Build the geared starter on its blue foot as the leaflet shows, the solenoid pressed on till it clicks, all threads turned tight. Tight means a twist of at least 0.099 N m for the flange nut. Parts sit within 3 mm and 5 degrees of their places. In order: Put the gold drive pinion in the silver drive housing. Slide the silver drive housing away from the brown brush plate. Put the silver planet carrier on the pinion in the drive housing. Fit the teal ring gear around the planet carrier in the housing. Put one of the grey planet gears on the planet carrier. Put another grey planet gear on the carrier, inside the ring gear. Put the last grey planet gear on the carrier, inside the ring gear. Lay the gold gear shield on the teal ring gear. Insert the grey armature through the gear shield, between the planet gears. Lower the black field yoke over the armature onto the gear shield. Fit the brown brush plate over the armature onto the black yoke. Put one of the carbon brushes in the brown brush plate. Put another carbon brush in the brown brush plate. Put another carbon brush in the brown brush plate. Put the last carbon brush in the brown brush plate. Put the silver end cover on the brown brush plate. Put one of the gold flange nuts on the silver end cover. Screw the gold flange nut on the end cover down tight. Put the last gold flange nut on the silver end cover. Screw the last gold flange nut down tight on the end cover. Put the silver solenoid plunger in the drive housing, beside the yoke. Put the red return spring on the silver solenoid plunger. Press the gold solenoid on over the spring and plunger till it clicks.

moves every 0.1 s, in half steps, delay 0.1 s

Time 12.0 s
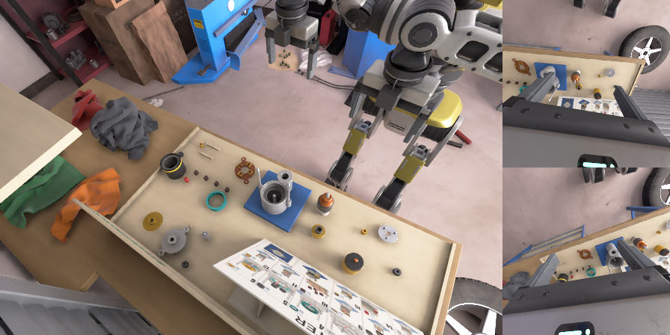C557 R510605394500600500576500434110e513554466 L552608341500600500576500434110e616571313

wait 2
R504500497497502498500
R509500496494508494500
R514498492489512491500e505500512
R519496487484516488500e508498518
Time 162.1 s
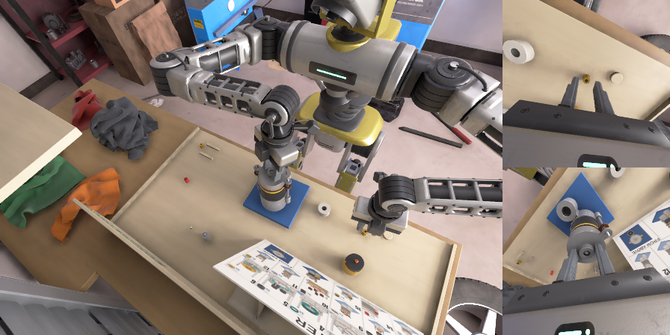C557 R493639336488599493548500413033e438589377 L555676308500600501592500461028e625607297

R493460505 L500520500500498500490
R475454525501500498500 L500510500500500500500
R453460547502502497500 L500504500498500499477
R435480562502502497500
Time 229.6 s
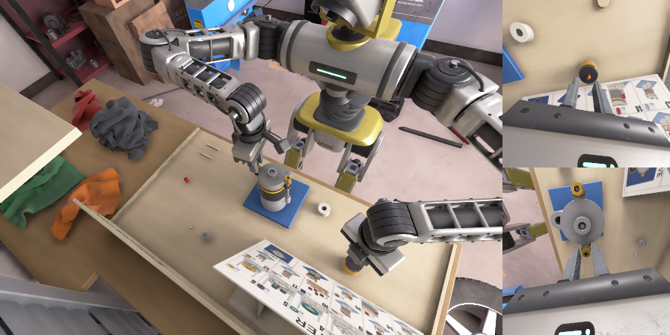C557 R484638341500600500458500409022e431582391 L540659286500600500553500416025e613603291

R500500500500454500500e500500500
R500500500500416500500
R500500500500398500500
R500500500500394500500
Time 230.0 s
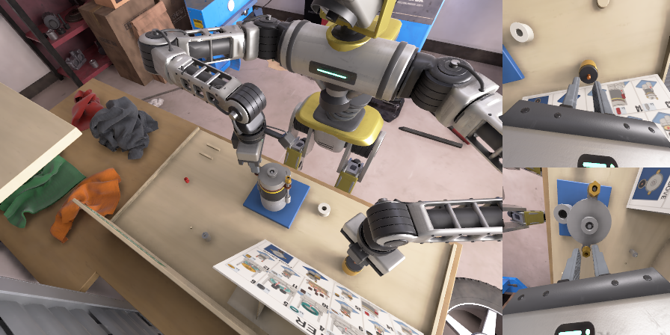C557 R484638341500600500490500401022e431583391 L540659286500600500553500416025e613603291

R500502500500392500500
R500500500500392500500e498510499
R500500500500394500500
R500500500500394500500
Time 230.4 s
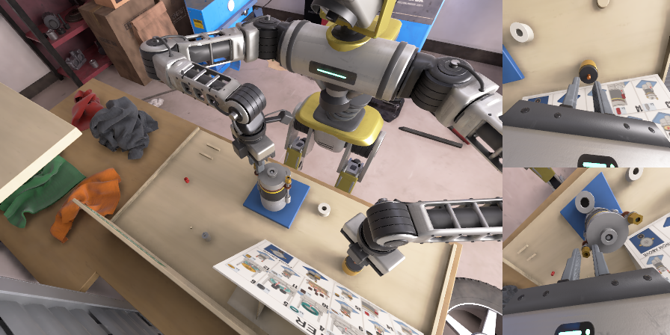C557 R484638341500600500572500431022e430587390 L540659286500600500553500416025e613603291

R500500500500394500500
R500500500500394500500e502504497
R500500500500392500500
R500500500500392500500
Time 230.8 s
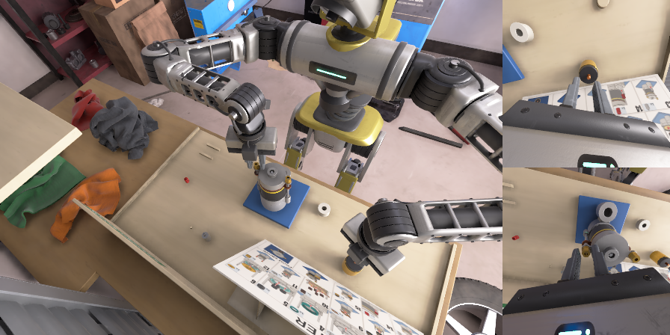C557 R484638341500600500600500504022e430589390 L540659286500600500553500416025e613603291

R500500500500394500500
R500500500499394502500
R500502500499394502500
R500500500500392500500e502506497
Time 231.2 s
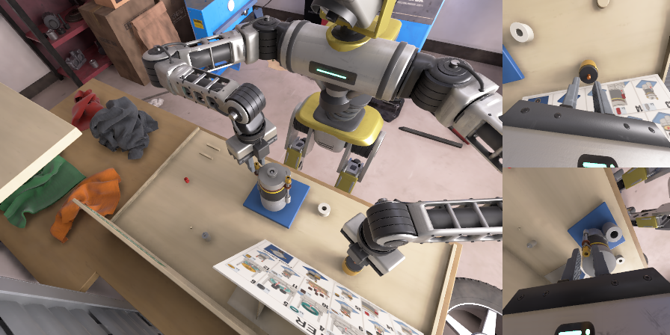C557 R484638341500600500567500575022e430593389 L540659286500600500553500416025e613603291

R500500500500392500500
R500500500500394500500
R500500500500394500500
R500500500500394500500e501504498
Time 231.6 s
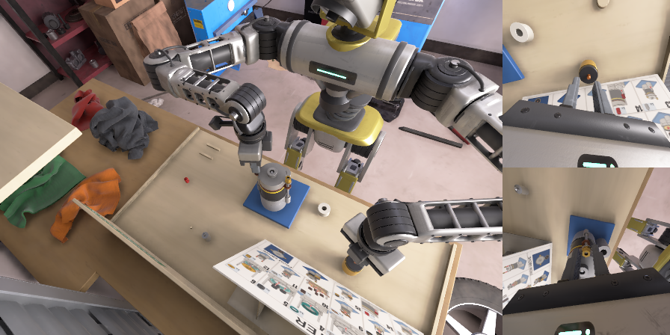C557 R484638341500600500492500600022e430595389 L540659286500600500553500416025e613603291

R500500500500394500500
R500500500500394500500
R500500500500392500500
R500500500500392500500
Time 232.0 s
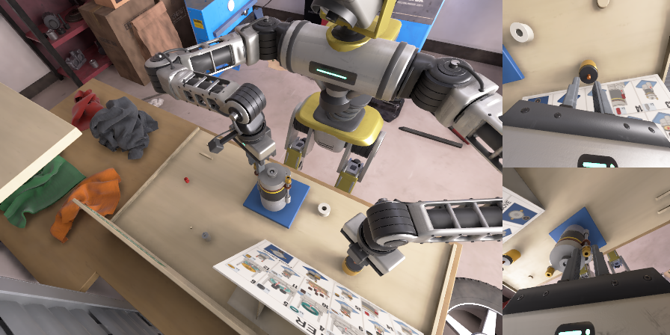C557 R484638341500600500430500571022e430596388 L540659286500600500553500416025e613603291

R500500500500394500500e501502498
R500500500500402500500
R500500500500438500500
R500500500500478500500
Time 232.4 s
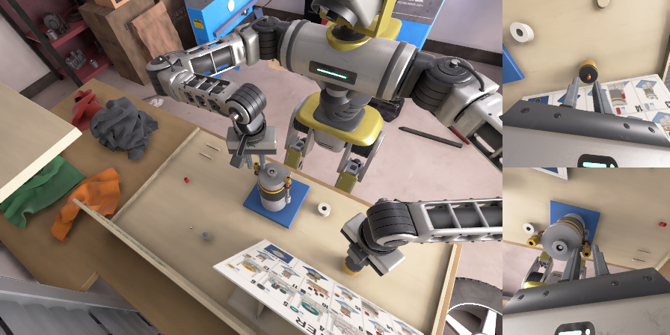C557 R484638341500600500400500501022e430597388 L540659286500600500553500416025e613603291

R500500500
hold
R500500500500500500478
hold
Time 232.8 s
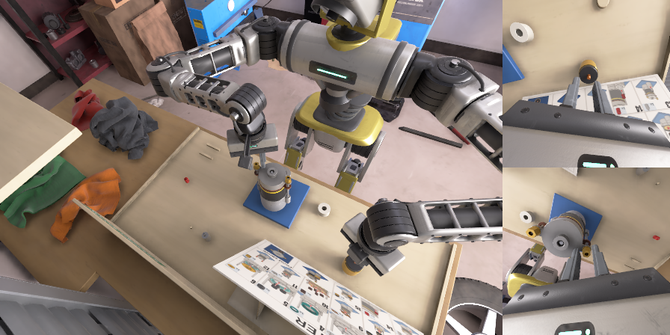C557 R484638341500600500400500491017e430597388 L540659286500600500553500416025e613603291

hold
hold
R500500500498524499500
R500500500498566499500
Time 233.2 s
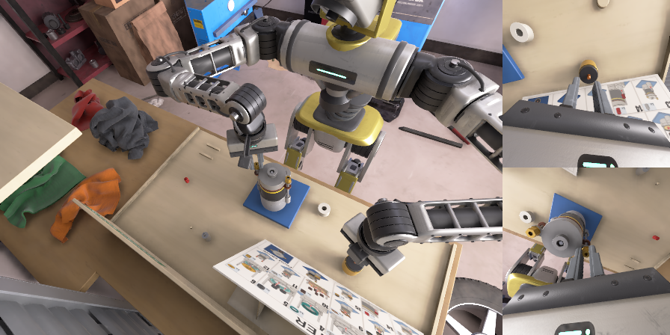C557 R483638341500600500400500493012e430597388 L540659286500600500553500416025e613603291

R500500500500596500500
R500500500500606500500e498490503
R500500500500606500500
R500500500500606500500
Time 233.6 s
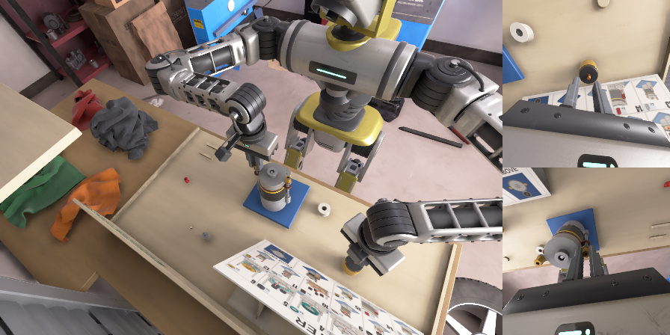C557 R483638341500600500426500567012e430596388 L540659286500600500553500416025e613603291

R500500500500608500500e498490503
R500500500500608500500
R500500500500606500500
R500500500500606500500e502486501
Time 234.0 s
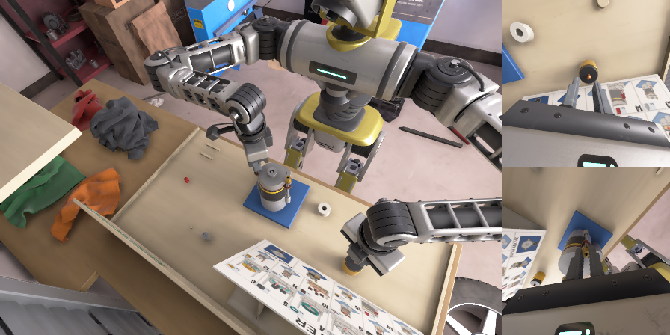C557 R483638341500600500497500600012e430594389 L540659286500600500553500416025e613603291

R500500500500606500500
R500500500500606500500
R500500500500608500500
R500500500500608500500
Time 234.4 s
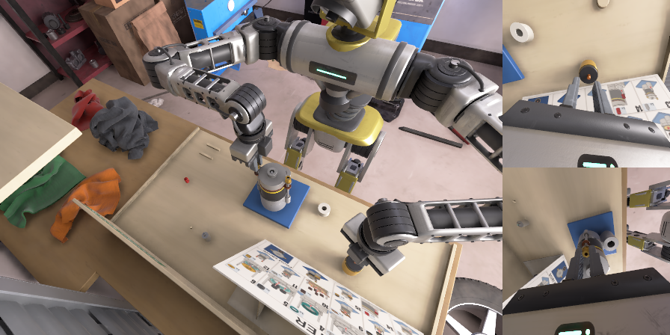C557 R483638341500600500562500578012e430592389 L540659286500600500553500416025e613603291

R500500500500606500500e501486503
R500500500500606500500
R500500500500606500500
R500500500500606500500
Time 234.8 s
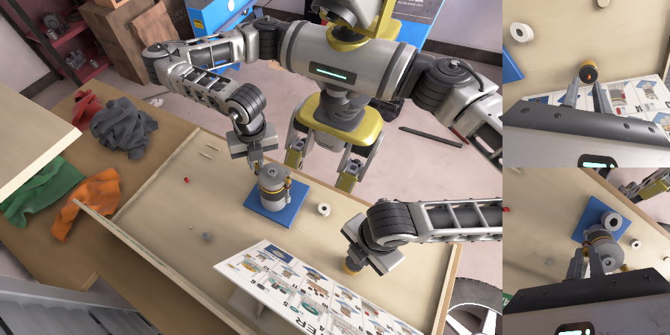C557 R483639341500600500600500500012e430589390 L540659286500600500553500416025e613603291

R500500500500608500500e500484504
R500500500500608500500
R500500500500606500500
R500500500500606500500
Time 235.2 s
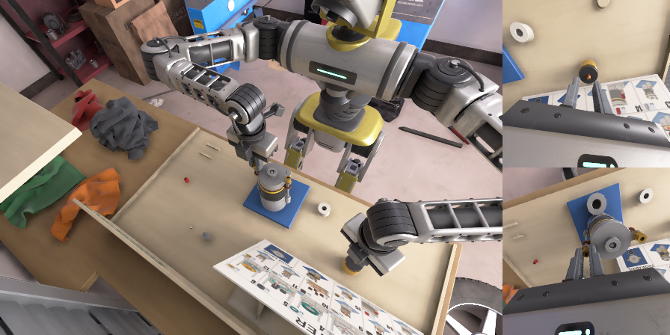C557 R484639341500600500569500427012e430587390 L540659286500600500553500416025e613603291

R500500500500606500500
R500500500500606500500e503482502
R500500500500606500500
R500500500500608500500
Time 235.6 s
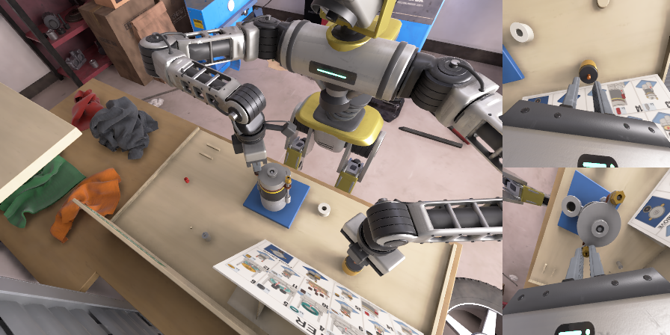C557 R484639341500600500496500400012e431584391 L540659286500600500553500416025e613603291

R500500500500584500500
R500500500500540500500
hold
hold
